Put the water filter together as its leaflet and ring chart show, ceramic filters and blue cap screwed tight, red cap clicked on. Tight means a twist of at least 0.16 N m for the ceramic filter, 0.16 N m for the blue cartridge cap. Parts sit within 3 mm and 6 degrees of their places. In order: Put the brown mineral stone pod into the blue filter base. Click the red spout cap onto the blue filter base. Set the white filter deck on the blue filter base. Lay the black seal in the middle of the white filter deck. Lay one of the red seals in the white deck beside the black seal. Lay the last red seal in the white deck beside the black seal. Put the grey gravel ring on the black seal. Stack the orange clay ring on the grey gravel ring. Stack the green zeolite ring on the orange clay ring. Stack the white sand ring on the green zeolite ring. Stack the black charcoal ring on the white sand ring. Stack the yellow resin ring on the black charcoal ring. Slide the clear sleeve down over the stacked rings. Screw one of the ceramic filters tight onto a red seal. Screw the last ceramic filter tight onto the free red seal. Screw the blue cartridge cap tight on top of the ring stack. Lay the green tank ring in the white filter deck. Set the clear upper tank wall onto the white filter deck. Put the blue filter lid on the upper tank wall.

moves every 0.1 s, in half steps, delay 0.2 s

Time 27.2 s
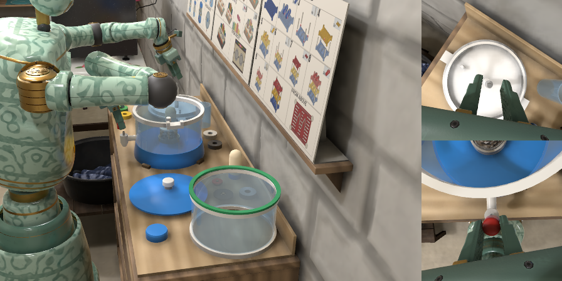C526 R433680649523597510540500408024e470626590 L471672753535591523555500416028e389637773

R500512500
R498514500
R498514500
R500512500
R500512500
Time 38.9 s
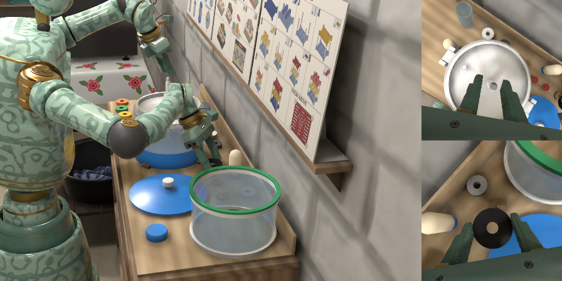C526 R505679597547587482463501407056e457632539 L470636663534591524559499419028e433593721

R436430561498492502500 L459530588493466507500
R434436561498492502500 L459540590494464509506
R432438563500490502500 L459548590495466507500
R429438564500490502500 L457552590495466505505e459532580
R429442568500490502500 L458554588495466505500e458540574
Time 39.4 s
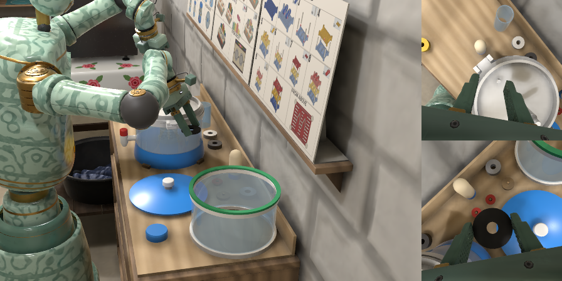C526 R488661614548587486471500404056e463615551 L460643685520594527581499441038e423594741

R429446568500490502500 L460554586495466503506
R430448571500492502500 L458556584498466502500
R433450577500492500500 L456554584500466502505
R440454585500490500500 L456554584502464502500
R447458588500490500500e487458595 L456554584502464500505
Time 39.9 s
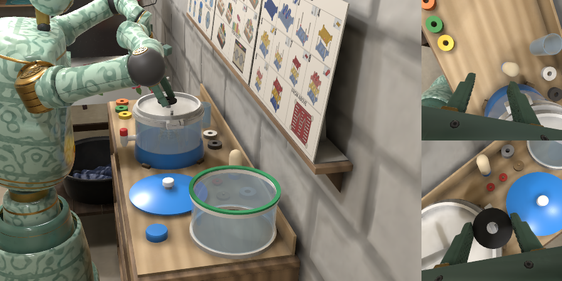C526 R470646632548587490479500402056e464594571 L449658709510596527595499469054e409604760

R461466590500492500500 L457554582504466499500
R474474587500492500500 L454552583506466501505
R486482565502492500500 L453552581508464501500
R495490540 L449552580510464502500
R499496518502498498500 L449552578510464502500
